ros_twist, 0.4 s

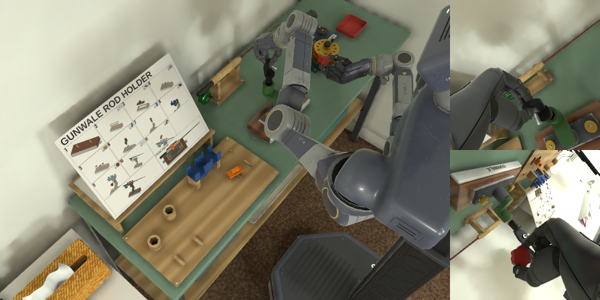R 430 -335 200, 100 0 0, 0 97 -26, 19, tips 15 23 124, 15 69 125, 6 45 63, -10 43 56, -22 42 51. L 570 -195 227, -5 1 -100, -100 3 5, 6, tips 15 -36 123, 23 -58 125, 6 -58 124, -10 -43 56, -22 -42 51. Base. Camera 22 683 1252, 35 -42 -83, -77 -64 0

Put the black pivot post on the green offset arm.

right_twist: {linear: {x: 0.000, y: 0.000, z: 0.000}, angular: {x: 0.00, y: 0.00, z: 0.00}}
right_gripper: {position: 0.003}
right_thumb: {thumb_x: 0.000, thumb_y: 0.000, thumb_z: 0.000}
right_index: {index_x: 0.000, index_y: 0.000, index_z: 0.000}
right_middle: {middle_x: 0.000, middle_y: 0.000, middle_z: 0.000}
right_ring: {ring_x: 0.000, ring_y: 0.000, ring_z: 0.000}
right_little: {little_x: 0.000, little_y: 0.000, little_z: 0.000}
left_twist: {linear: {x: 0.005, y: 0.000, z: -0.020}, angular: {x: -0.01, y: 0.07, z: -0.06}}
left_gripper: {position: 0.000}
left_thumb: {thumb_x: 0.000, thumb_y: 0.000, thumb_z: 0.000}
left_index: {index_x: 0.000, index_y: 0.000, index_z: 0.000}
left_middle: {middle_x: 0.000, middle_y: 0.000, middle_z: 0.000}
left_ring: {ring_x: 0.000, ring_y: 0.000, ring_z: 0.000}
left_little: {little_x: 0.000, little_y: 0.000, little_z: 0.000}
cmd_vel: {linear: {x: 0.000, y: 0.000}, angular: {z: 0.000}}
